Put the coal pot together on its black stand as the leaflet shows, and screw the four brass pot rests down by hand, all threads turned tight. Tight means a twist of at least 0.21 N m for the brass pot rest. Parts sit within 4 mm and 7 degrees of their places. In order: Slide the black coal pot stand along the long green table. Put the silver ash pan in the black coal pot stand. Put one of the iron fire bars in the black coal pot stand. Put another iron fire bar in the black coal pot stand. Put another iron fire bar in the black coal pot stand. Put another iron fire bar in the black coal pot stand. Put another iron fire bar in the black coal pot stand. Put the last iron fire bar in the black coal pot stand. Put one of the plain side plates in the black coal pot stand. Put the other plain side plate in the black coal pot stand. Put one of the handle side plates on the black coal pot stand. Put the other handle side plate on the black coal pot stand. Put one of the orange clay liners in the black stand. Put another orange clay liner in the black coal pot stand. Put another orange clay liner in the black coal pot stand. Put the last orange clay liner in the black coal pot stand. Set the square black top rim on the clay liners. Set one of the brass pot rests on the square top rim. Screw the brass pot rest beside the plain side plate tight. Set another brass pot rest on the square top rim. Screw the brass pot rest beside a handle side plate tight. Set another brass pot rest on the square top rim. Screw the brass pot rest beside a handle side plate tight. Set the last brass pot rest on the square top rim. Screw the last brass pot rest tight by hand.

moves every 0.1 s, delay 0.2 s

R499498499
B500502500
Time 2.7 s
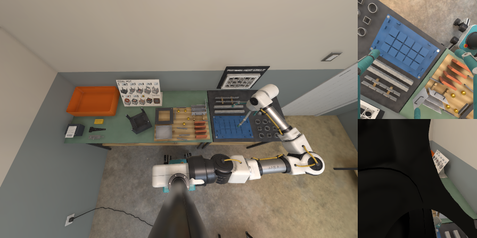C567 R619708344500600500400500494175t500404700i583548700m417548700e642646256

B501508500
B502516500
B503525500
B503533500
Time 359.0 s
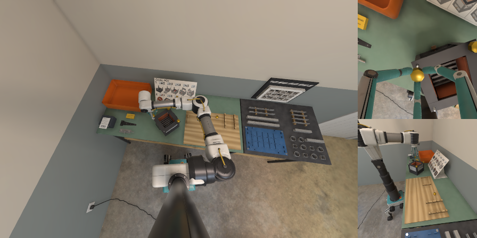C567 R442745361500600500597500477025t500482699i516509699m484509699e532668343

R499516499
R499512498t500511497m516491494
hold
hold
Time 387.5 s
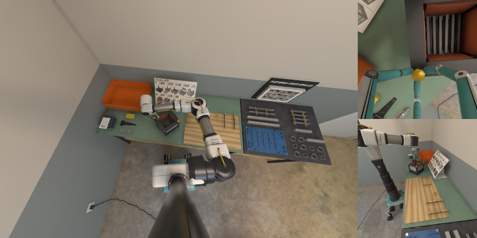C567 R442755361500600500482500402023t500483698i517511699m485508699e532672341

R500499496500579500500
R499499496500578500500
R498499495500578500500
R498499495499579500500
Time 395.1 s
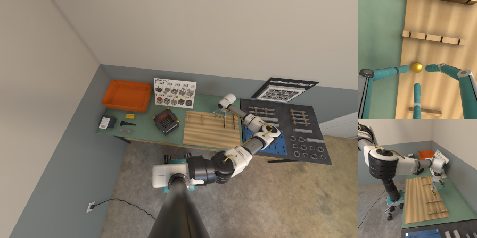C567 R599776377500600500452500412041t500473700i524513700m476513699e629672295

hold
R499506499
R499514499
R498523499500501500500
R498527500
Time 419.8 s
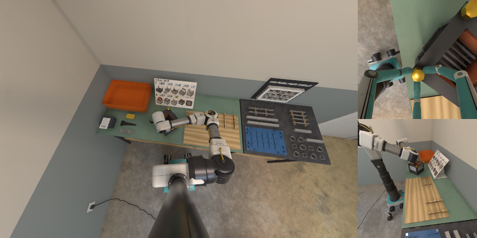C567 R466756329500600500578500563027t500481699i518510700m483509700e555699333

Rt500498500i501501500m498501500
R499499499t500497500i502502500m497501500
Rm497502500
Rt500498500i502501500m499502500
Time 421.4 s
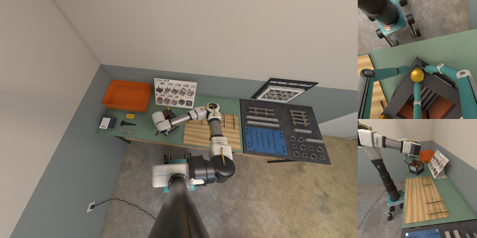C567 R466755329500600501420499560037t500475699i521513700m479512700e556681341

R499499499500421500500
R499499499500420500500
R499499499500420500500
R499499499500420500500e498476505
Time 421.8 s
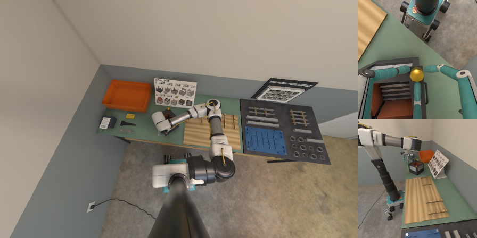C567 R466756329500600500403500476037t500475699i521513700m479512700e556674343

R499499499500420500500
R499499499500421499500
R500499499500421499500
R499499499500421500500
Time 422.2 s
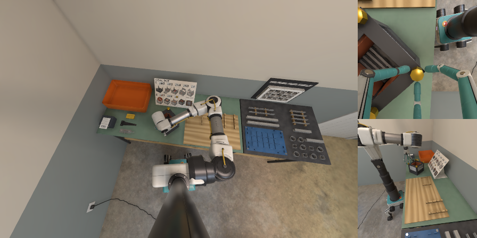C567 R466755329500600500458500409037t500475699i521513700m479512700e554667344

R500499499500420500500
R499499499500420500500
R499499499500420500500e497480502
R499499499500420500500
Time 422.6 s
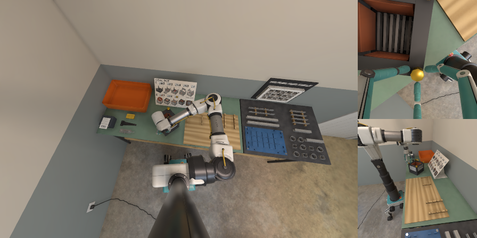C567 R466755329500600500545500411037t500475699i521513700m479512700e553661345

R499499499500420500500t500505500i495497500m505497500
R499499499500421500500
R499499499500434500500t500505500i495497500m505497500
R499499499500458500500t500505500i499499500m501500500
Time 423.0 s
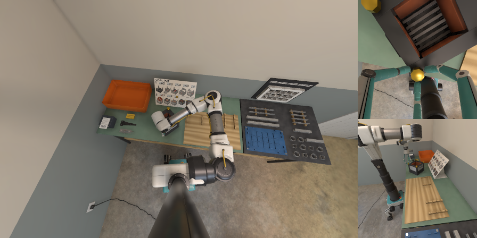C567 R466755329500600500598500479029t500479699i518511700m482510700e551655345

Rt500501500
Rt500504498i493495497m508496497
Rt500508497i487492495m514493495
R499499499500499500500t500512496i483489493m518491493
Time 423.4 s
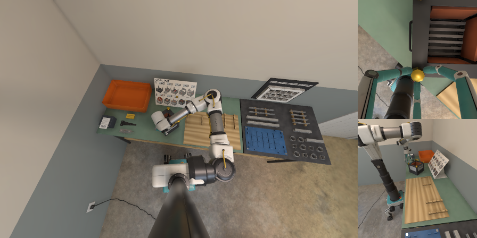C567 R466755329500600500599500515027t500481699i517511700m482509700e551653346

Rm518492494
R499499499i484490494
R499499499500504500500
R499499499500525500500
R499499499500549500500
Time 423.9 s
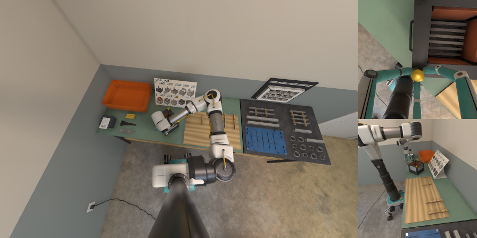C567 R466755329500600500599500515025t500482699i516510699m483509699e551653345

R499499499500567500500e505512499
R499499499500575500500i483492494m516491494
R499499499501577500500
R499499499501578500500
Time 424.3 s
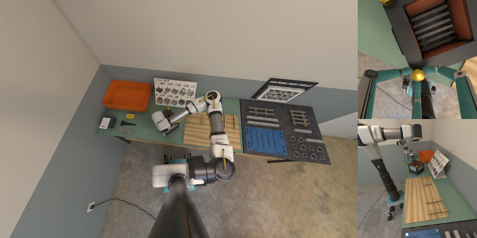C567 R466756329500600499589500455025t500482699i517509699m484509699e552658345

R500499499500579500500i482493495m515490495e506514499
R499499499500579500500
R499499498500579500500
R499499498500579500500
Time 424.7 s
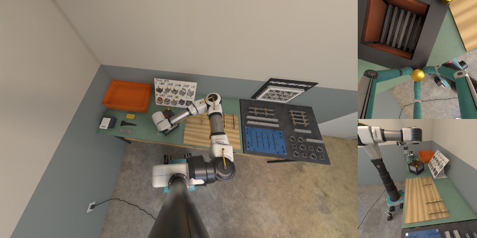C567 R466755329500600500522500402025t500482699i517510700m484509699e554662345

R499499498500580500500
R499499498500580500500
R499499498500579500500
R499499498500579500500
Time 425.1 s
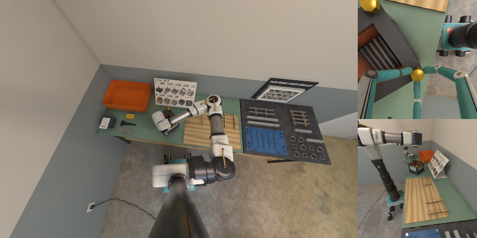C567 R466755329500600500437500422025t500481699i516510700m484508700e555668344

R499499498500579500500
R498500498500579500500e504519495
R498499499500579500500i483493494m517492494
R498499499500579500500
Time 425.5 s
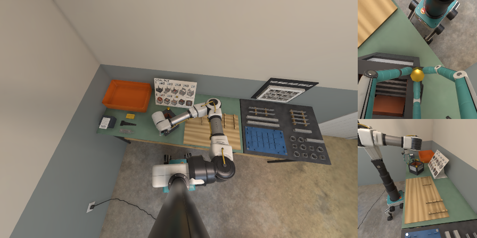C567 R466755329500600500400500499025t500481699i516510700m483508700e556675342

R498499499500580500500
R498499499500580500500
R498499499500580500500
R498500499500579500500e502524491
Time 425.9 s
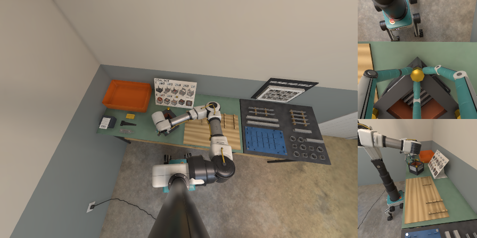C567 R466756329500600500437500577025t500482699i516510700m483508700e556683340

R499500499500579500500
R499499499500579500500
R499499499500579500500
R499499499500576500500t500508498i487494496m513494496
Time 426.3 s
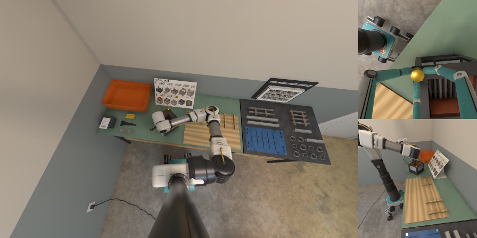C567 R466756329500600500520500598025t500482699i516510700m483508700e556691337

R499500499500557500500t500503500i496498499m505498499e499519490
R499499499501534500500t500499500i500501500m499500500
R499500499501516499500t500499500i501501500m499500500
Rt500498500i501501500m498500500
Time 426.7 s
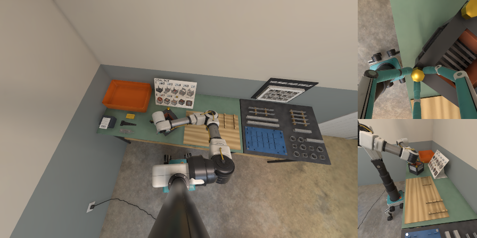C567 R465756329500600500578501563027t500481699i517511700m483510700e556698334

R499500499500502500500t500498500i501501500m498501500
R499499499t500496500i502502500m497502500
Rt500498500i503502500m497502500
Rt500498500i503501499
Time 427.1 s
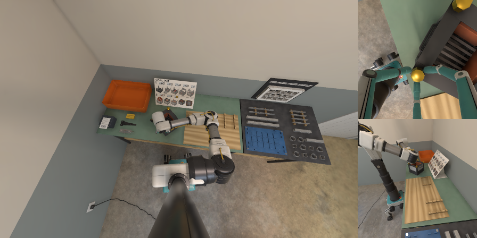C567 R466756329500600500581500559033t500478699i519512700m480511700e556699333

R499499499500486500500m500501499
R499499499500463500500
R499499499500441500500i500499500
R499499499500428500500e503473513
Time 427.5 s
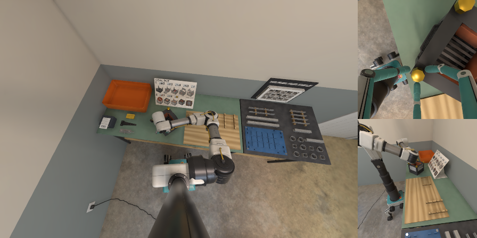C567 R466756329500600500572500570037t500476699i522513699m479512699e556698334

R499499499500423500500
R499499499500421500500
R499499499500421500500
R499499499500420500500e501472510
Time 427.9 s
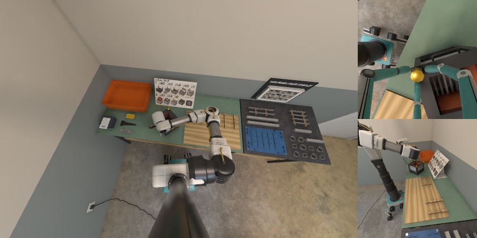C567 R466755329500600500497500600037t500476699i522512699m479512699e556689338

R500500499500420500500
R499499499500420500500
R499499499500421500500
R499499499500421500500
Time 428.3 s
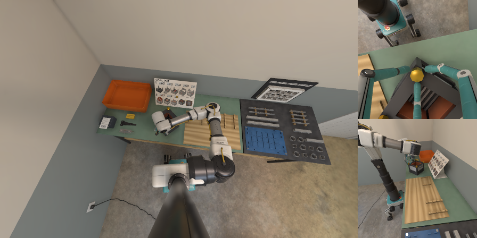C567 R466756329500600500420500560037t500476699i522512699m479512699e556681341

R499499499500420500500e499476506
R499499498500420500500
R499499498500420500500
R499499499500420500500
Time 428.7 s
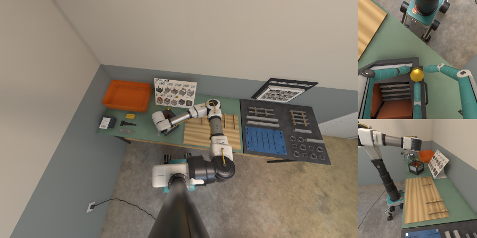C567 R466756329500600500403500475037t500476699i522512699m479512699e555673343

R500499499500420500500
R499499499500421500500
R500500499500421500500e496480503
R499499499500421500500
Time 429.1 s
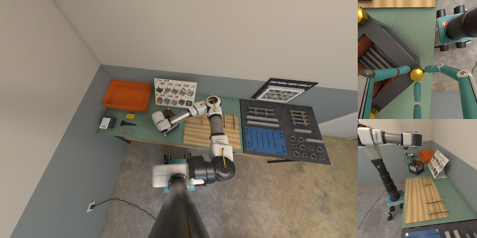C567 R466756329500600500459500409037t500476699i522512699m479512699e554667344

R500499499500420500500
R499499499500420500500
R499499499500420500500
R499499499500420500500e495482501
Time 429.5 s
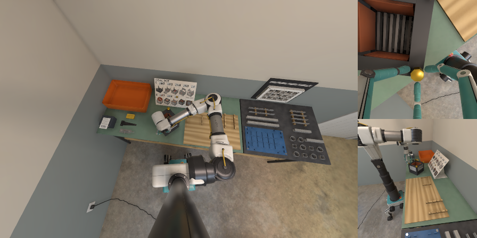C567 R466756329500600500545499411037t500476699i522512699m479512699e553661345

R499499499500420500500t500504500i496498500m504498500
R499499499500420501500
R499500499500434501500t500504500i496498500m504498500
R499499499500458500500t500504500i501500500m504498500
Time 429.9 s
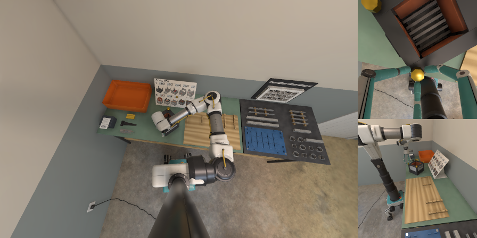C567 R466757329500600500598500480030t500479699i519511699m482511699e551656346

R499499499500480500500t500504500i501500500m504498500
Rt500504499i493495498m507497498
Rt500516494i477486491m522488491
Rt500527488i464479483m536480482
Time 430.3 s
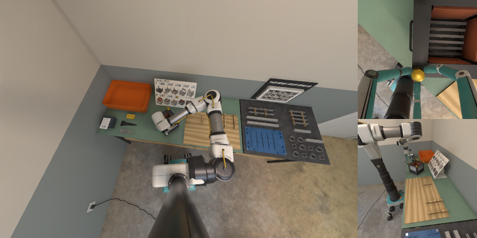C567 R466757329500600500599500516027t500482699i518511699m483510700e550654346

R499499499500503500500t500522491i471484487m530484486
R500499499500523500500t500522492i471484487m531485486
R500499499500545500500t500524490i467482484m535482483
R500499499500562500500t500519493i472486488m529485487
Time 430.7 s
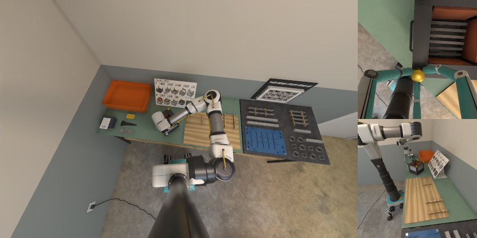C567 R466757329500600500599500510024t500483698i517509699m484509699e551655346

R500499499500569500500t500523492i467484486m532483485
R500499499500572500500t500526490i463482483m536480482
R500499498500573500500t500523492i467485486m532482485
R500499498500573499500t500526490i463483483m536481482
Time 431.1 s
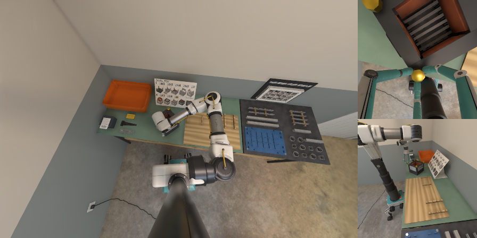C567 R466757329500600500581500442023t500483698i517508699m484509699e553660345

R500499498500573499500t500529488i460481480m540479479e504515498
R500499498500573499500
R500499497500573500500
R499498497500573500500i459481480
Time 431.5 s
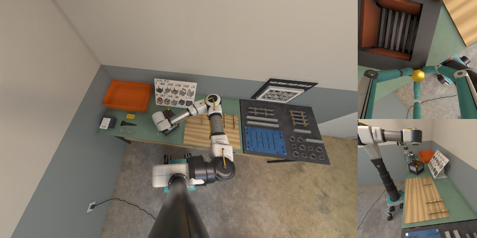C567 R466757329500600500513500401023t500484698i517509699m484508699e554665344

R499498497500573500500
R499499497500573500500
R498499497500573500500e503518496
R498499497500573500500
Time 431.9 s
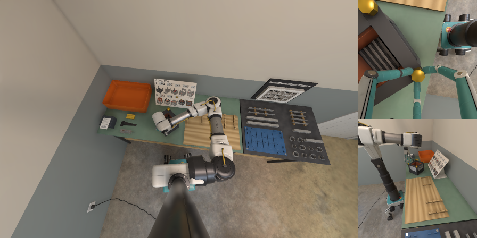C567 R466757329500600500436500423023t500484698i517509699m484508699e556672343

R497498497500571500500
R497498497500560500500t500528489i459482480
R497498498500547500500
R497498498500537500500
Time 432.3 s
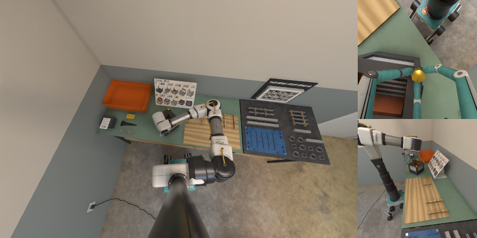C567 R466757329500600500400500490023t500484698i517509699m484509699e556678342

R497498498500532500500
R497498498500531500500
R497498498500530500500i458484480m540477478
R496498498500530500500
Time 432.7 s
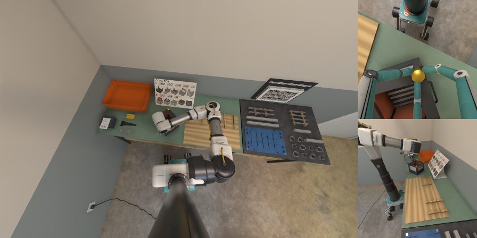C567 R466758329500600500405501530023t500484697i518508699m485510699e556682340

R496498498500529501500i456486480
R496498498501524501500t500527489m538474478
R496498498501518501500i455488479
R496498498500513500500e501501500
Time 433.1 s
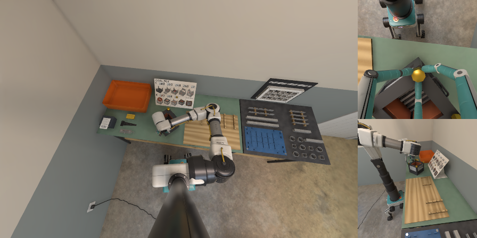C567 R466758329500600500419500558023t500484697i519506699m486511698e556685339

R499499499500500500500t500527490i454490480m537472478e502500500
hold
R498499499t500526490i453491480m536470478
R498499499
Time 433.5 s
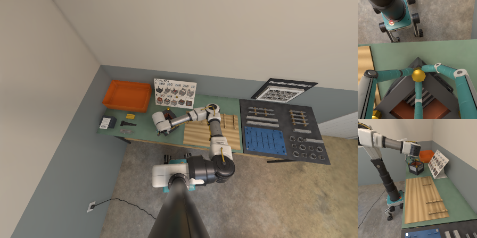C567 R466757329500600500422500563023t500484697i519507699m486511698e556685339

Ri453492479m535471479
Rt500523491i458487481m533476482
Rt500511497i481495494m515487494
R498498499t500499500i500500501m500500501
Ri501501500m499500500
Rt500499500m499501500
